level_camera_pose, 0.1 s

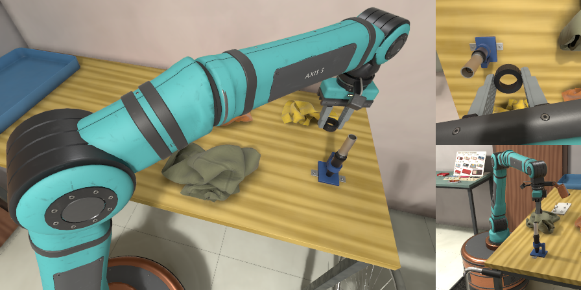R 296 425 450, -1 100 0, -100 -1 6, 37. Base. Camera 653, 0 75 66, 100 -1 0
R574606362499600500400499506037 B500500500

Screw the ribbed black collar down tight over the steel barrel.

R588608360499600500400499509027
